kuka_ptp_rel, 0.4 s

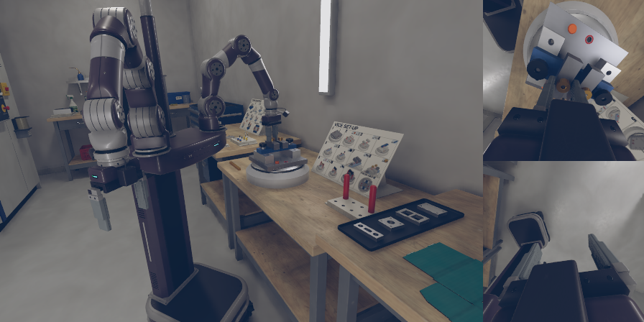R joints 54 13 26 103 0 38 -54, 269 -479 255, 0 0 -100, 0 -100 0, 94. L joints 55 8 35 108 0 28 103, 243 445 216, 0 0 -100, 39 92 0, 34. Torso joints 730. Base. Camera 783 -824 537, -48 83 -30, 87 48 -6

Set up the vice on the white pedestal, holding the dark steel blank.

L: PTP_REL {A1 0.16, A2 0.12, A3 -0.03, A4 -0.09, A5 0.01, A6 0.05, A7 6.97}
L: GRIP(0.0)
